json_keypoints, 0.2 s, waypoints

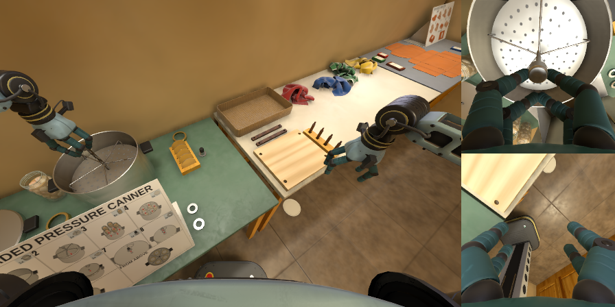R 404 -355 230, 0 0 -100, -27 -96 0, 79, tips 19 -48 131, 19 47 131, -19 47 131, -19 -47 131. L 461 486 258, -1 1 -100, -3 -100 -1, 18, tips 18 17 130, 19 -18 130, -19 -5 127, -19 5 126. Base. Head 0 53. Camera 128 1 683, 60 0 -80, 0 -100 0
{"right": {"points": [403.9, -355.6, 350.3, 417.3, -307.4, 230.5, 390.2, -402.9, 230.1], "thumb": [18.6, -48.0, 131.2], "index": [18.6, 47.5, 131.0], "middle": [-18.6, 47.4, 130.9], "ring": [-18.6, -47.4, 131.0]}, "left": {"points": [461.9, 485.4, 378.5, 460.2, 467.2, 258.3, 461.4, 505.3, 258.6], "thumb": [18.5, 16.6, 129.9], "index": [18.6, -17.6, 130.4], "middle": [-18.6, -4.9, 126.6], "ring": [-18.6, 5.3, 126.5]}, "base": [0.0, 0.0, 0.000], "head": [0.001, 0.924]}

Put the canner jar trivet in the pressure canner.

{"right": {"points": [403.7, -356.1, 350.2, 417.1, -307.6, 230.4, 390.0, -403.4, 230.0], "thumb": [18.6, -47.9, 130.8], "index": [18.6, 47.1, 130.7], "middle": [-18.6, 47.1, 130.7], "ring": [-18.6, -47.1, 130.7]}, "left": {"points": [460.8, 486.0, 317.1, 460.6, 475.3, 197.1, 461.4, 498.4, 197.2], "thumb": [18.5, -4.3, 120.0], "index": [18.6, 15.4, 112.4], "middle": [-18.6, 14.2, 114.6], "ring": [-18.6, -14.7, 114.3]}, "base": [0.0, -0.1, -0.001], "head": [-0.001, 0.924]}
